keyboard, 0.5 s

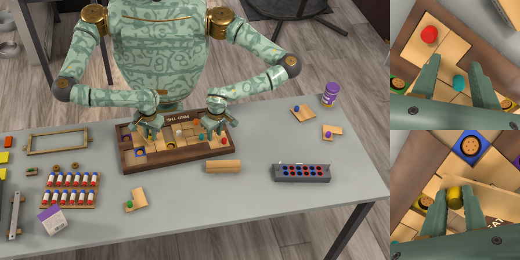R -168 1229 1016, -1 100 0, -91 -1 42, 20. L 85 1235 1028, -1 100 0, -79 -1 -62, 37. Base. Camera 2195, 0 76 65, 100 -1 0

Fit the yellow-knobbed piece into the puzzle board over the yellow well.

R> d70 f8 w9 e18 x20 L> d112 f1 w29 q4
